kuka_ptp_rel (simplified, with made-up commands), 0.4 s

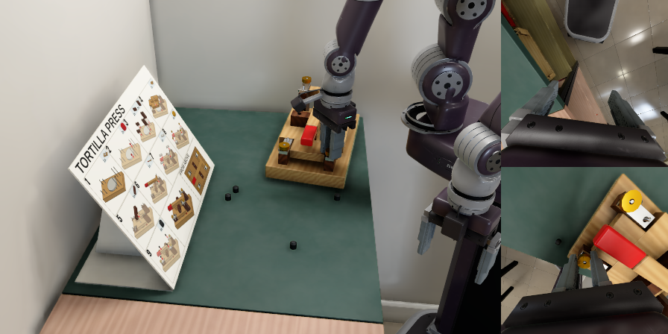R joints 50 -5 34 132 0 18 148, 196 -352 951, 0 0 -100, -31 -95 0, 24. L joints -31 10 35 103 0 32 31, 350 14 954, 0 0 -100, 0 100 0, 94. Torso joints 718. Base. Camera 1078 224 1602, -60 -57 -56, -68 73 -1

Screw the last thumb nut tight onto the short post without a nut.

R: PTP_REL {A1 0.04, A2 0.05, A3 -0.02, A4 -0.04, A5 -0.08, A6 0.00, A7 14.19}
R: GRIP(39.3)
